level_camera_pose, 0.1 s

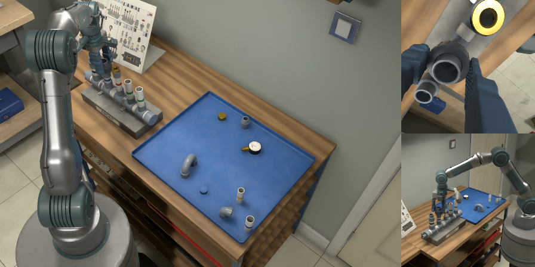R -366 1004 1116, 0 100 0, -32 0 -95, 54. Base. Camera 1209, 1 78 63, 100 -1 0
R409751529500600500468500405054 B500500500

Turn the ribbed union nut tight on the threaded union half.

R407751530500600500446500416054
